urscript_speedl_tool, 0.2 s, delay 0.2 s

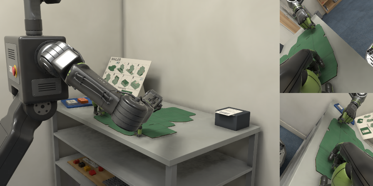R -32 443 1240, -6 99 12, -55 -13 82, 24, tips 17 20 106, 16 75 108, 6 43 74, -9 40 66, -22 39 59. L -215 443 1517, 8 99 -10, -56 12 82, 24, tips 16 -20 106, 16 -74 107, 6 -43 75, -10 -40 66, -22 -39 59. Base. Camera 442, 0 20 98, 100 0 0

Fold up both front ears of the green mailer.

speedl(in_tool([-0.002, 0.024, -0.001, 0.00, 0.00, 0.00]), a=5) # right
rq_move(189) # right
set_thumb([-0.001, -0.005, 0.002]) # right
set_index([0.000, 0.000, 0.000]) # right
set_middle([0.000, 0.000, 0.000]) # right
set_ring([0.000, 0.000, 0.000]) # right
set_little([0.000, 0.000, 0.000]) # right
speedl(in_tool([0.000, -0.026, -0.004, 0.00, 0.00, 0.00]), a=5) # left
rq_move(188) # left
set_thumb([0.000, 0.000, 0.000]) # left
set_index([0.000, 0.000, 0.000]) # left
set_middle([0.000, 0.000, 0.000]) # left
set_ring([0.000, 0.000, 0.000]) # left
set_little([0.000, 0.000, 0.000]) # left
set_base([0.000, 0.000, 0.00])
